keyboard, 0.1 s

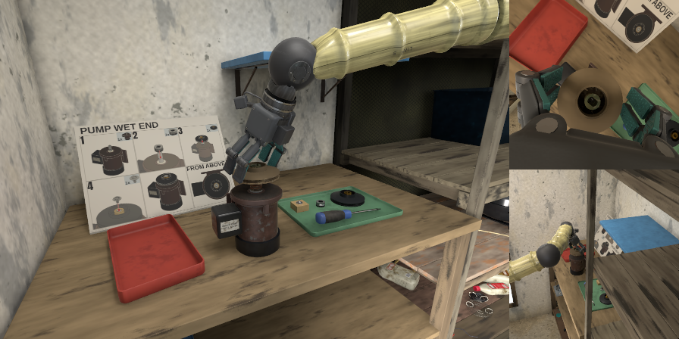R -12 176 578, -35 89 29, 64 0 77, 103. Camera 365, -1 30 95, 100 3 0

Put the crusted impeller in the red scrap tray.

> a5 r11 q1 x10
